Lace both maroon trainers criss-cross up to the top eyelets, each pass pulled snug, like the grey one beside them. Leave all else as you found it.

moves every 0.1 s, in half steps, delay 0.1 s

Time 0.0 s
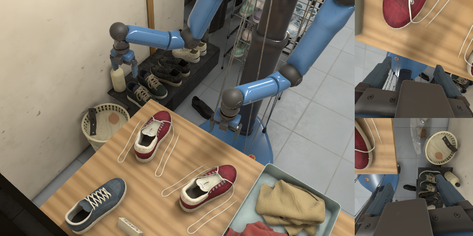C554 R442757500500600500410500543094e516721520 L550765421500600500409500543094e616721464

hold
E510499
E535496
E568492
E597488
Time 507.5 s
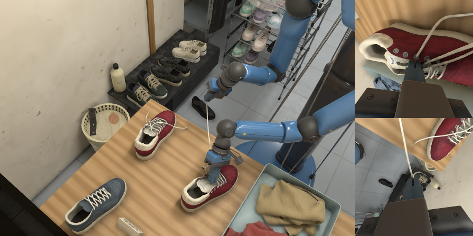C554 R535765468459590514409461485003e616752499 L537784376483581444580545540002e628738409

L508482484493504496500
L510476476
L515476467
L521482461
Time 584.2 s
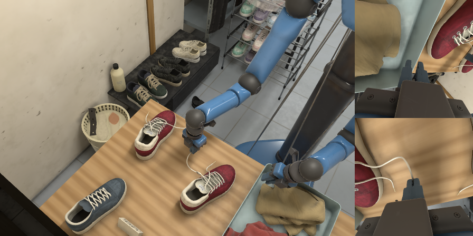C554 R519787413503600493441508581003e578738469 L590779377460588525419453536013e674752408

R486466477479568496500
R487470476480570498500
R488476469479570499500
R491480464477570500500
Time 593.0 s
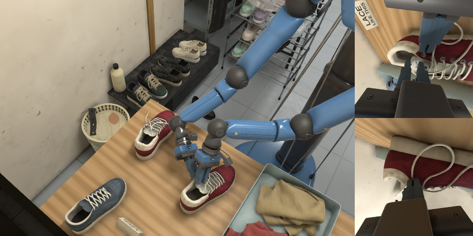C554 R521783380532530410577547543002e565731470 L525776372476581447581547535016e619731407

L511508509
L503506502
L497508498
L495512497
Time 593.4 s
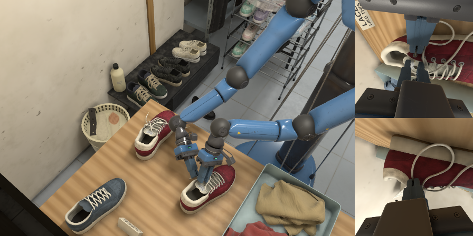C554 R521783380532530410577547543002e565731470 L527778374476581447581547535016e621733408

L494510499
L494506499
L496504500
hold
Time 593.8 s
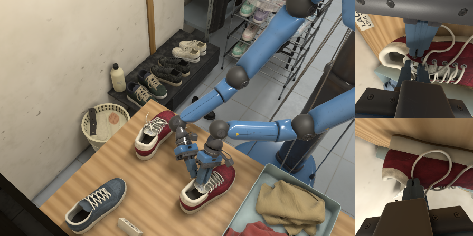C554 R521783380532530410577547543002e565731470 L526780373476581447581547535016e620732408

hold
L499502502500500500484
hold
hold
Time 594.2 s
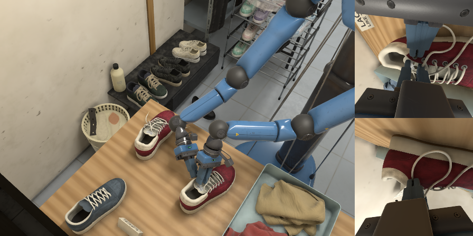C554 R521783380532530410577547543002e565731470 L526780373476581447581547535016e620731408

hold
hold
hold
hold
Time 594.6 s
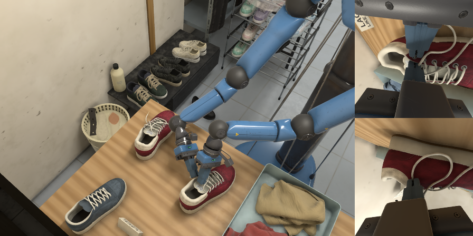C554 R521783380532530410577547543002e565731470 L526780373476581447581547535002e620732408

hold
hold
hold
hold
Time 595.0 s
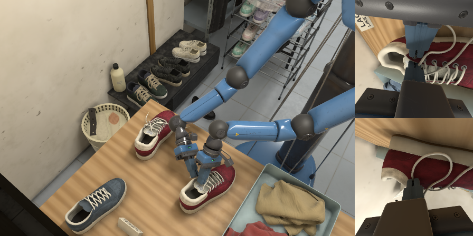C554 R521783380532530410577547543002e565731470 L526780373476581447581547535002e620732408

R500500500500500500511
hold
hold
hold
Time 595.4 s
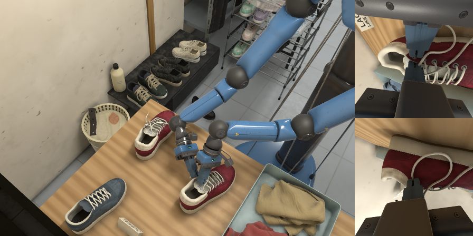C554 R521783380532530410577547543002e565731470 L526780373476581447581547535002e620732408

hold
hold
R498498503 L501500498
R498496508 L502498497
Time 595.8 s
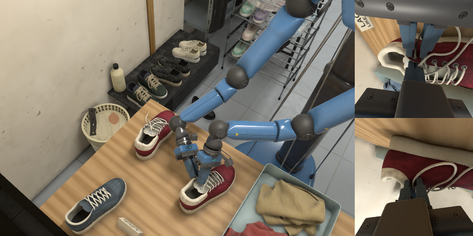C554 R521783380532530410577547543013e565731470 L526780373476581447581547535002e620732408

R497492512 L503494495498498499500
R495486516 L505490496490492497500
R493480519 L505484499486490496500
R493472524 L507480500
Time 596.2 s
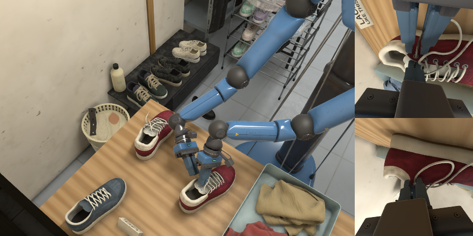C554 R520781383531530410577547543013e566733472 L527779372479580444581547536002e619731408

R495470523504494505500 L514476499499494502500
R501478522515484514500 L523476497507486504500
R505482522528474524500 L530476490509482505500
R507482527540470531500 L535478477
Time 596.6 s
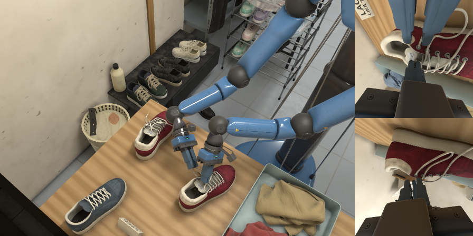C554 R519776388535536413572549549013e567734474 L530775372483579441578548541002e620732409

R506480532547472538500 L541484464
R504478535551478540500 L541488455
R508478537553484544500 L544484450499498497500
R508478537552492546500 L548468447499494490500
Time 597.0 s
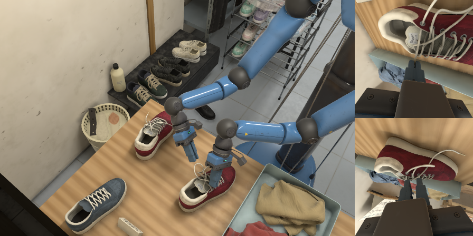C554 R520771395535571439547543577013e568734471 L538771365484580442575548545002e626736406

R509476543550500549527 L556460438501492487500
R510472553545504553500 L570464428508490491500
R518468567535494554500 L581474420510492499500
R528462585523474554500 L585478421510496506500
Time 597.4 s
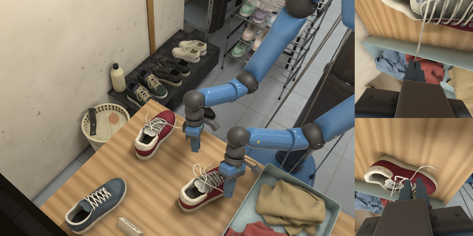C554 R521766405504596471533526591013e578738468 L551764351493582444576541551002e630738400

R534462595515456549500 L576484432509498508500
R534464598510444541500 L560488447506498506500
R532468594510438534500 L543492460505498503500
R530472586511438532500 L530494469503500502500
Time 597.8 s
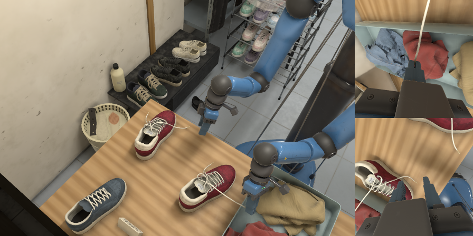C554 R528757424475594479497521598040e593747480 L567760336490586450573541555002e640742395

R525478571511448528500 L521496477
R519484549509464520500
R511492528506478513500
R505498510
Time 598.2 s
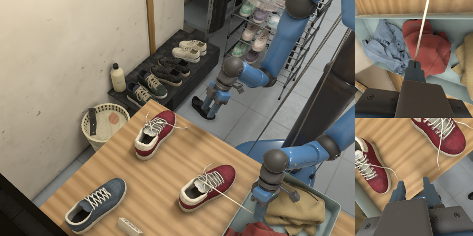C554 R533752440464590474458509590040e604751491 L572759331489586451572541556002e642743393

hold
hold
L501500498
hold
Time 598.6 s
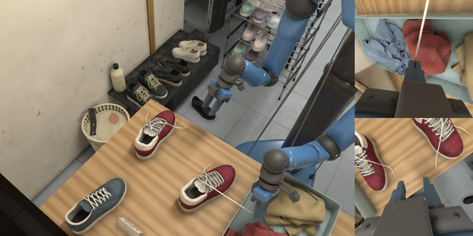C554 R534752441463589474454507589040e606751492 L572759331489586451572541556002e642743393

L501502510504494505500
L501506529511484513500
L500512549520472521500
L499518572530458528500
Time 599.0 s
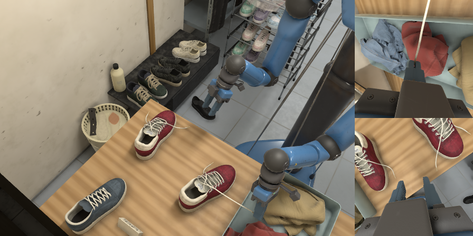C554 R534752441463589474454507589040e605751492 L572760334487588453567542561002e643744393

L498522585536450529500
L499522591540446527500
L500524589540444522500
L499526586539444517500
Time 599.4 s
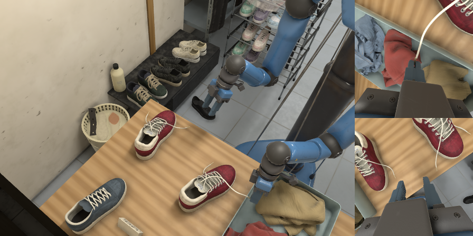C554 R534752441463589474454507589040e605751492 L571765354481595474525531592002e648746398

L499532579538440511500
L501540568535436505500
L502546555530434497500
L502552543523432493500
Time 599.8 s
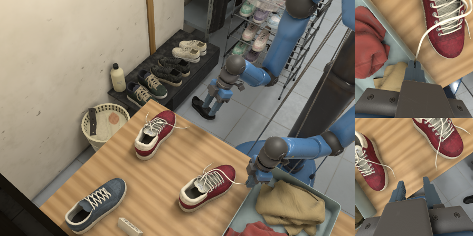C554 R534752441463589474454507589040e605751492 L572773370483598491479505598002e650747401

L502556536518432490500
L504558533515432486500
L502558527511436486500
L504556521506450490500
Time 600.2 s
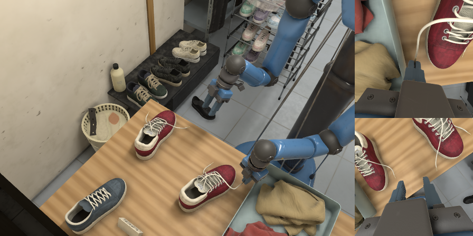C554 R534752441463589474454507589040e605751492 L572784377494600498438498578002e649747402

L503556514503468495500
L505558508501486498500
L504552505
L503542502500500500500
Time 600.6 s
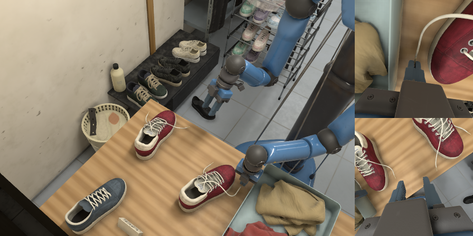C554 R534752441463589474454507589040e605751492 L573797380500600500420500559002e649747402

L502528501500500500511
L500512500
L500502500
hold
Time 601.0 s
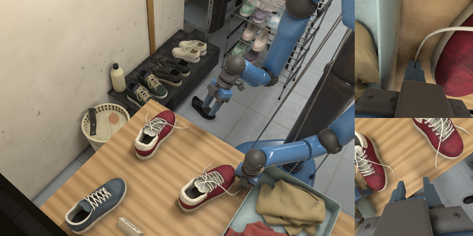C554 R534752441463589474454507589040e605751492 L573804381500600500419500559002e650747403

hold
hold
hold
hold
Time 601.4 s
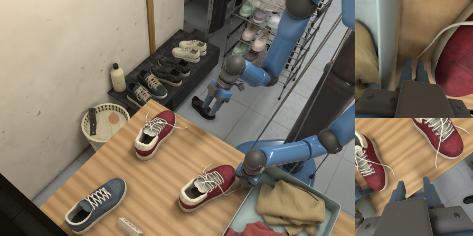C554 R534752441463589474454507589040e605751492 L573804381500600500420500559013e650747403

hold
hold
L500478500499500502500
L500454500500500504500
